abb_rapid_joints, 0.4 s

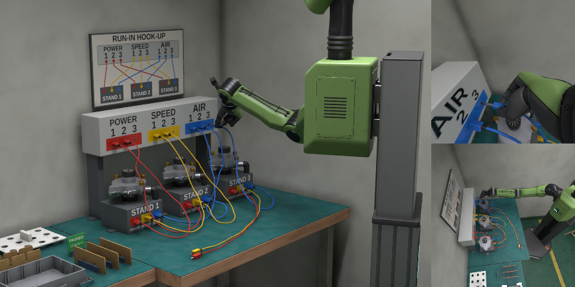R joints 33 46 80 -91 114, 566 -611 268, 61 -21 -76, -45 -89 -11, 2, tips 15 35 124, 16 58 125, 7 46 62, -10 44 55. Torso joints 714. Base. Camera -189 1758 733, 30 -93 -21, -95 -31 -1
MoveAbsJ [33.4,45.8,79.7,-90.6,114.0], vmax, fine, tool0;
g_MoveTo 1.6;
Set_thumb [14.9,35.3,123.8];
Set_index [16.1,58.3,124.9];
Set_middle [6.9,45.6,62.2];
Set_ring [-9.9,43.7,55.3];
Set_torso [713.5];
Set_base [0.0,0.0,0.0];

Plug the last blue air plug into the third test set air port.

MoveAbsJ [34.1,45.6,78.2,-89.6,112.8], vmax, fine, tool0;
g_MoveTo 0.0;
Set_thumb [16.0,46.3,120.4];
Set_index [17.9,46.9,120.8];
Set_middle [6.8,45.7,62.1];
Set_ring [-9.9,43.8,55.3];
Set_base [-0.3,0.0,0.0];
